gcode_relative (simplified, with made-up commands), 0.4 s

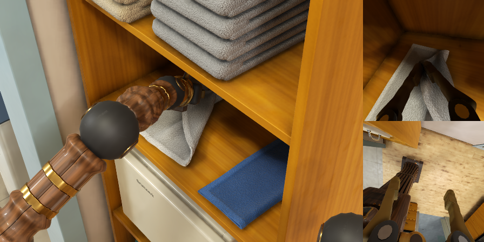R 388 -194 1401, 0 0 -100, 0 -100 0, 100. L 683 440 1288, 68 43 -59, 53 -85 -1, 4. Camera 27 -363 2137, 45 58 -68, 77 -63 -4

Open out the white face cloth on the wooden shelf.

T2 G91 G1 X-0.5 Y0.3 Z1.1 A-0.1 B0.1 C0.2 S0.0
